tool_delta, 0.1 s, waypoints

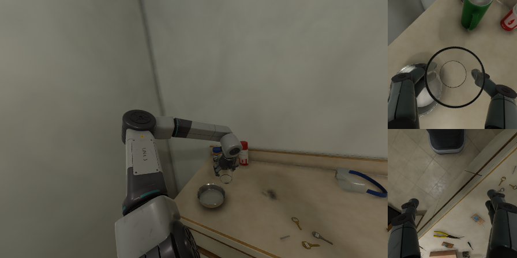R 383 302 65, 0 100 0, -28 0 96, 126, tips 0 -75 146, 12 74 147, -12 74 147. L 116 431 639, -7 86 50, 99 -1 14, 67, tips 0 46 145, 12 -37 147, -12 -39 147. Camera 551, -3 25 97, 99 13 0

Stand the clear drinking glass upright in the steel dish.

R500500500500500500500 L489469490503499496486t500476497i500518497m500519497
